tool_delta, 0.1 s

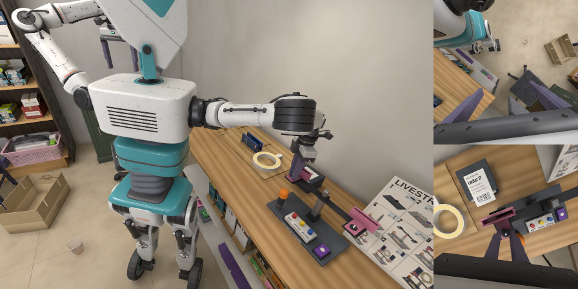R 365 552 618, 0 100 0, -3 0 -100, 23. L -451 248 1011, 0 100 0, -98 0 19, 128. Base. Camera 720, 3 56 83, 100 -6 0

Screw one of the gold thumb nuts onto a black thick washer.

R500500504500500500491 B500500500
